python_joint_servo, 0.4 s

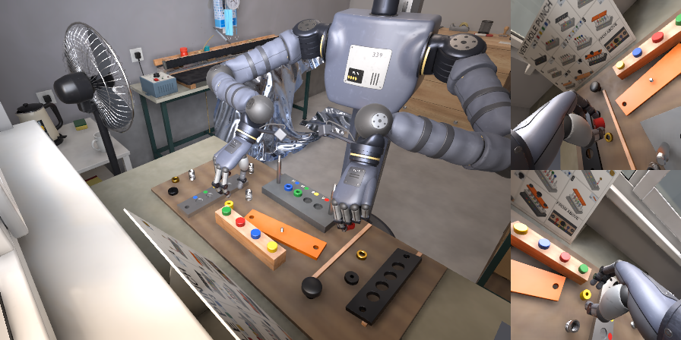R joints 66 38 -76 105 34 -85 78, 584 -157 82, 3 0 -100, 97 -24 3, 31, tips 15 24 124, 24 70 126, 7 70 125, -10 40 66, -22 39 59. L joints 64 35 -65 105 42 -94 53, 562 152 113, -12 15 -98, -99 3 12, 7, tips 15 -32 124, 15 -65 125, 7 -44 64, -10 -43 57, -22 -42 52. Torso joints 644. Base. Camera 1083 280 596, -67 -48 -57, -58 81 -1
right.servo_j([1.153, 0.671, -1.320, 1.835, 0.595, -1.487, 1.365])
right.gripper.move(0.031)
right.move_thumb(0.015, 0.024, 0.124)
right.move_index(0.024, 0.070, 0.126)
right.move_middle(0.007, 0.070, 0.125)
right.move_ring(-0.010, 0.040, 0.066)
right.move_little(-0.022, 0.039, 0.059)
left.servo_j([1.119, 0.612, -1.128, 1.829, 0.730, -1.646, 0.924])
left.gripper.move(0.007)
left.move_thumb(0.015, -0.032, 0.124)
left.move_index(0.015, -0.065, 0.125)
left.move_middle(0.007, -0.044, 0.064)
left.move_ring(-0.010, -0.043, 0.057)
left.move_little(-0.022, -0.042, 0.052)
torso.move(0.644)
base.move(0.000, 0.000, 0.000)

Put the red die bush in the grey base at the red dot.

right.move_thumb(0.016, 0.024, 0.124)
right.move_middle(0.006, 0.070, 0.125)
right.move_little(-0.021, 0.039, 0.059)
left.servo_j([1.119, 0.652, -1.292, 2.015, 0.538, -1.820, 0.914])
left.gripper.move(0.000)
left.move_thumb(0.016, -0.040, 0.122)
left.move_index(0.017, -0.055, 0.123)
left.move_middle(0.007, -0.045, 0.063)
left.move_ring(-0.010, -0.043, 0.056)
left.move_little(-0.022, -0.042, 0.051)
